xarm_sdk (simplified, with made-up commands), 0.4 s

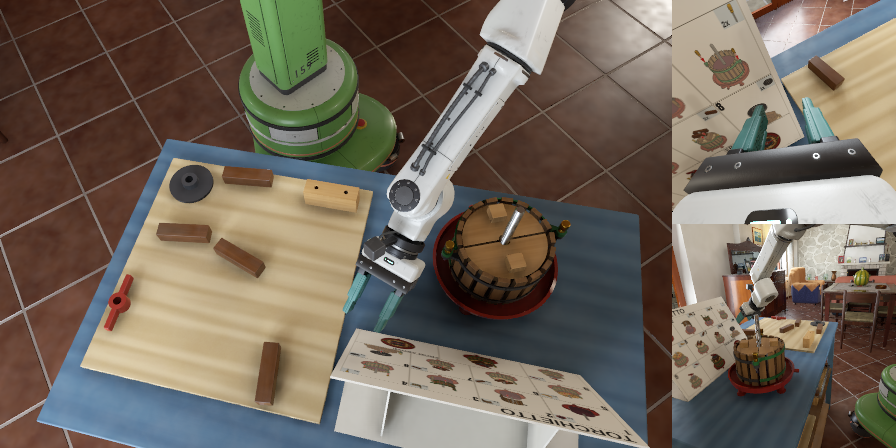R 788 -472 167, 21 -76 -62, -96 -27 0, 50. Base. Camera 999 -658 1014, -39 27 -88, 65 76 -5
arm.set_servo_cartesian([787.9, -471.8, 166.5, 180.0, -51.5, -74.6])
arm.set_gripper_position(455)
base.move(0.0, 0.0, 0.0)

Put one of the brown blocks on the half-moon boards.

arm.set_servo_cartesian([732.4, -542.2, 123.1, 180.2, -50.9, -60.3])
